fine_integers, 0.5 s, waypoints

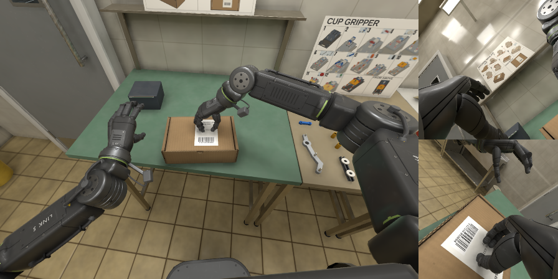R 523 -30 933, 0 0 -100, 7 100 0, 20, tips 14 25 103, 17 57 105, 3 58 104, -10 62 102, -23 63 92. L 485 158 1020, 87 -13 -48, -47 7 -88, 71, tips 12 3 105, 18 -81 106, 3 -81 105, -10 -82 102, -23 -82 89. Base. Camera 128 -5 1359, 63 -5 -77, -7 -100 0
52332,-3003,93349,-1173,-31356,-71,1966,1439,2487,10345,1746,5658,10464,344,5768,10418,-1043,6190,10249,-2292,6311,9177,48518,15832,102019,-14606,17007,-10134,7109,1213,274,10466,1785,-8081,10562,333,-8109,10547,-1015,-8152,10206,-2348,-8152,8916,0,0,0

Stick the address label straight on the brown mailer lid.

54757,-6298,96787,-1221,-31401,-24,3930,1293,967,10521,1749,6941,10636,362,6961,10584,-1043,7044,10249,-2292,7063,9177,48630,15817,101968,-14660,16969,-10118,7027,1221,264,10469,1781,-8100,10558,337,-8127,10547,-1010,-8170,10204,-2309,-8117,8923,-21,-6,1
